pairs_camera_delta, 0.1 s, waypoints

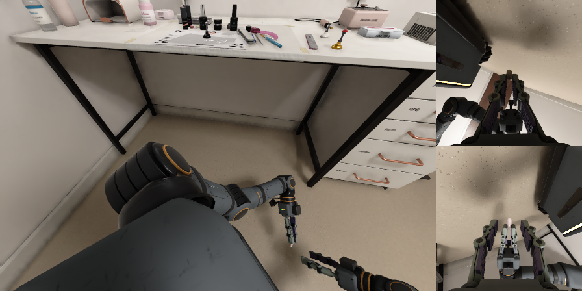R 352 430 552, -51 18 84, -86 -4 -51, 47. L 314 392 617, 5 98 -18, 86 5 51, 10. Camera 880, 0 -67 -75

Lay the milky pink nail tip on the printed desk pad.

R: position x=+8 y=+1 z=-13 rotation rx=-0.4 ry=+0.1 rz=+0.7 grip=+12 | L: position x=+0 y=+0 z=+0 rotation rx=+0.0 ry=-0.4 rz=-0.7 grip=-2
